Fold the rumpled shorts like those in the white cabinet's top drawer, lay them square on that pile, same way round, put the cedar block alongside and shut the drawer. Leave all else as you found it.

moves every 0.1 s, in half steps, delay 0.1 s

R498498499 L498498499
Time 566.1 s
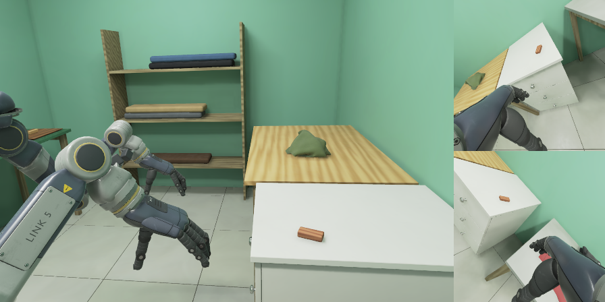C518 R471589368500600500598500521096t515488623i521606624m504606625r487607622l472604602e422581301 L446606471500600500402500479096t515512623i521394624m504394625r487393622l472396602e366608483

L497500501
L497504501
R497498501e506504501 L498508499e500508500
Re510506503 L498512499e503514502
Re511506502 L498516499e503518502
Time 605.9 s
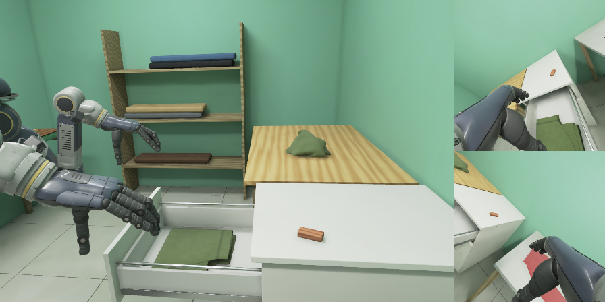C518 R454569358525597506594474520096t515488623i521606624m504606625r487607622l472604602e403561279 L431569465526596506406526479096t515512623i521395624m504394626r488393622l472396603e376600472

R497498501 B501510498
B502515497
R497498505498500499500 B502519497
B502524496
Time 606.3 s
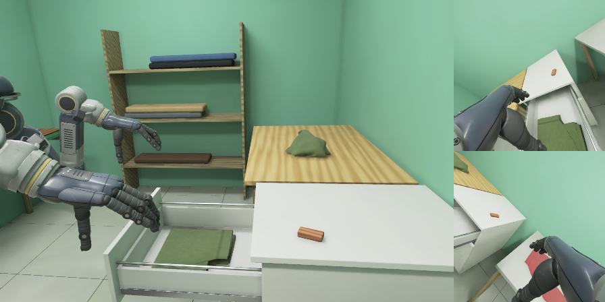C518 R453569362525597505595474520096t515488623i521606624m504606625r487607622l472604602e402560285 L431569470526596506406526480096t515512623i521395624m504394626r488393622l472396603e376600478

R496498502 B502529494
B503534493
B504538493
B504541493
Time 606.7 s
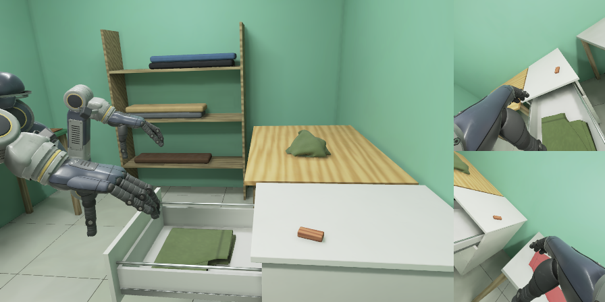C518 R451569373526597505595474518096t515488623i521606624m504606625r487607622l472604602e399560294 L431569481526596506405526482096t515512623i521395624m504394626r488393622l472396603e376600487

B504545491
B505549490
B505553490
B505556490
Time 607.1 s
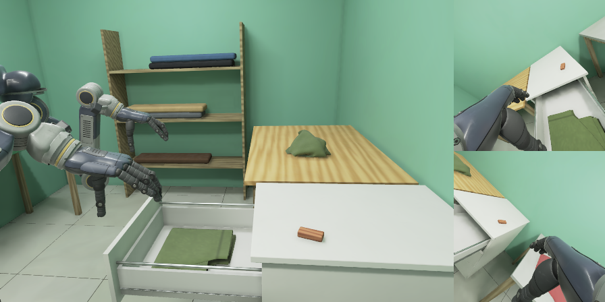C518 R448569393526597504595474515096t515488623i521606624m504606625r487607622l472604602e393560317 L431569501526596505405526485096t515512623i521395624m504394626r488393622l472396603e377600511

B506560489
B506562488
B506564488
B506567487
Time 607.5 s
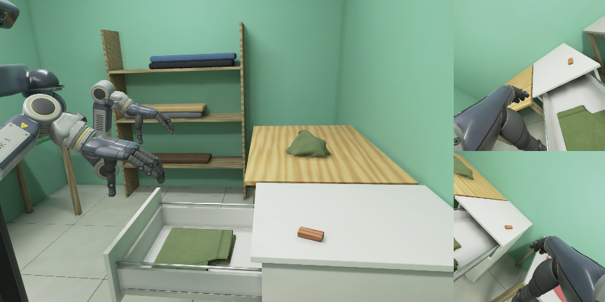C518 R445569413526597503596474512096t515488623i521606624m504606625r487607622l472604602e389560336 L432569522526596504404526488096t515512623i521395624m504394626r488393622l472396603e378600530

B507569487
B507570487
B507572486
B507573486
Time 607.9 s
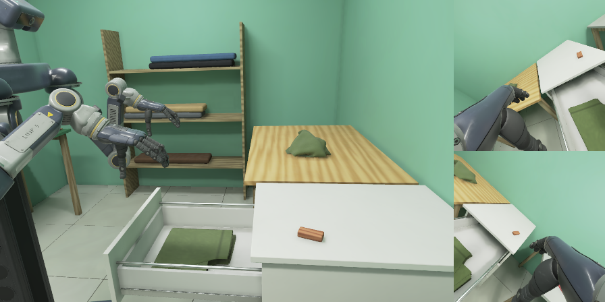C518 R443569443526597502596474508096t515488623i521606624m504606625r487607622l472604602e382560372 L435569552526596503404526492096t515512623i521395624m504394626r488393622l472396603e381600566

B507574486
B508574486
B508574486
B507573486
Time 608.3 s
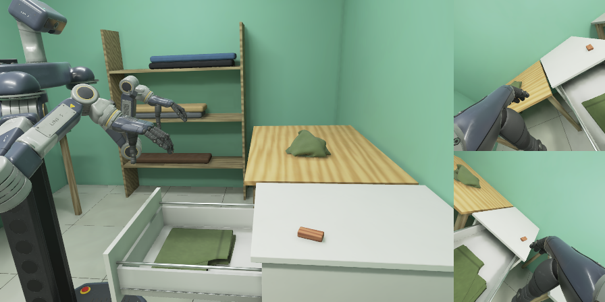C518 R442569471526597501596474504096t515488623i521606624m504606625r487607622l472604602e378560402 L438569581526596501404526496096t515512623i521395624m504394626r488393622l472396603e385600597

B507573486
B507572486
B507571487
B507569487
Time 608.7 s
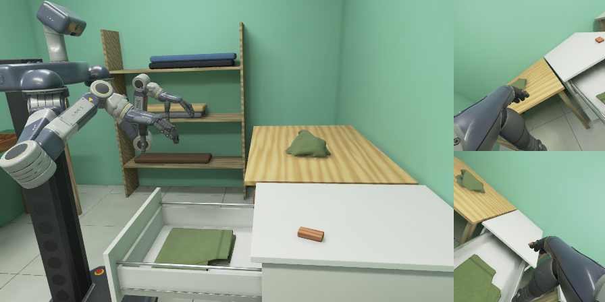C518 R442569495526597500597474500096t515488623i521606624m504606625r487607622l472604602e376560425 L442569605526596500404526500096t515512623i521395624m504394626r488393622l472396603e389600619

B507568487
B506566487
B506563488
B506560489
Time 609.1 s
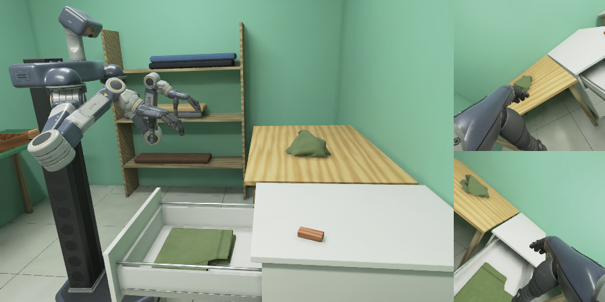C518 R443569523526597499596474496096t515488623i521606624m504606625r487607622l472604602e374560460 L448570633526597499404526504096t515512623i521395624m504394626r488393622l472396603e397600653

B506557489
B505554490
B505551490
B504547491
